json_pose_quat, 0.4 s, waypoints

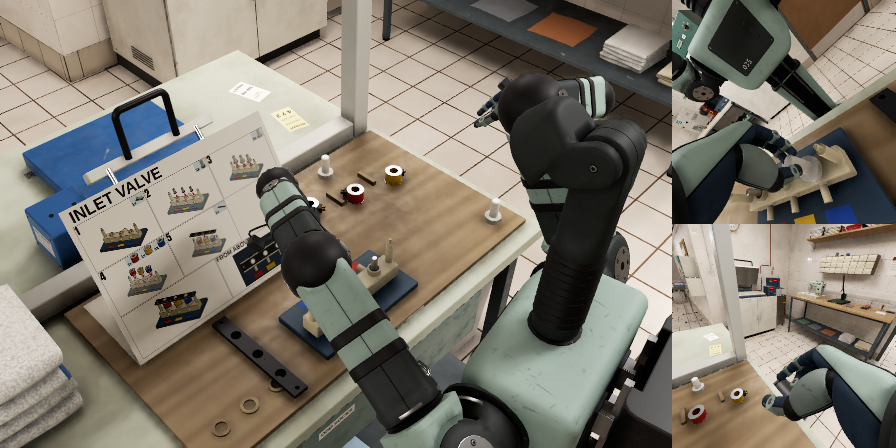R 383 -440 273, 67 22 -71, 33 -94 1, 14, tips 13 21 105, 13 58 106, 5 36 62, -8 34 55. L 447 -38 116, -1 0 -100, 98 19 -1, 10, tips 14 -29 104, 20 -51 105, 5 -52 105, -9 -36 47. Camera -71 648 1060, 43 -59 -68, -81 -59 0
{"right": {"position": [0.383, -0.440, 0.273], "rotation": [0.058, -0.911, -0.157, -0.376], "gripper": 0.014, "thumb": [0.013, 0.021, 0.105], "index": [0.013, 0.058, 0.106], "middle": [0.005, 0.036, 0.062], "ring": [-0.008, 0.034, 0.055]}, "left": {"position": [0.447, -0.038, 0.116], "rotation": [0.004, -0.638, -0.770, 0.001], "gripper": 0.010, "thumb": [0.014, -0.029, 0.104], "index": [0.020, -0.051, 0.105], "middle": [0.005, -0.052, 0.105], "ring": [-0.009, -0.036, 0.047]}}

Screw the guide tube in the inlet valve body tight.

{"right": {"rotation": [0.058, -0.912, -0.158, -0.375], "middle": [0.005, 0.037, 0.063]}, "left": {"position": [0.448, -0.037, 0.115], "rotation": [0.005, -0.556, -0.831, -0.002], "gripper": 0.013, "thumb": [0.014, -0.027, 0.104], "index": [0.021, -0.053, 0.105], "middle": [0.005, -0.053, 0.105]}}
